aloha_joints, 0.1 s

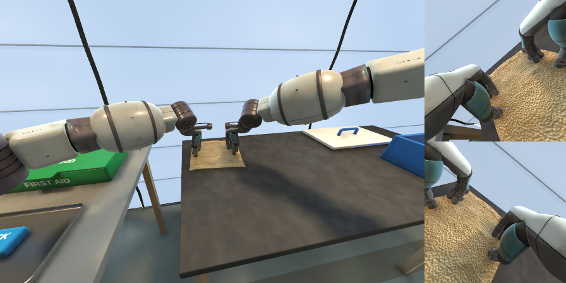R joints -20 138 43 99 76 -40 60, 870 -244 22, 0 -1 -100, 100 7 0, 34, tips 21 31 153, 30 85 155, 6 85 154. L joints 129 24 -92 88 61 -66 57, 888 -60 22, 1 0 -100, -97 25 0, 34, tips 21 -31 154, 30 -85 155, 6 -86 155. Torso joints 254. Base. Head -11 29. Camera 273 -18 408, 86 -17 -48, -20 -98 0
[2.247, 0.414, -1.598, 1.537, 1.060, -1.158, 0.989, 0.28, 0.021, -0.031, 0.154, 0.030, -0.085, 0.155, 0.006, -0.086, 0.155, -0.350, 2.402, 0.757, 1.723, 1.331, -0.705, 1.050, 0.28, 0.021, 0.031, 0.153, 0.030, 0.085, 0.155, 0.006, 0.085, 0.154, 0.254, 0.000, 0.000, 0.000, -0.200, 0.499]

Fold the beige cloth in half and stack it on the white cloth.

[2.244, 0.413, -1.600, 1.536, 1.059, -1.157, 0.990, 0.14, 0.022, -0.044, 0.151, 0.030, -0.077, 0.153, 0.006, -0.082, 0.154, -0.355, 2.403, 0.756, 1.721, 1.333, -0.703, 1.048, 0.12, 0.022, 0.046, 0.150, 0.030, 0.076, 0.153, 0.006, 0.080, 0.153, 0.253, 0.000, 0.000, 0.000, -0.201, 0.499]
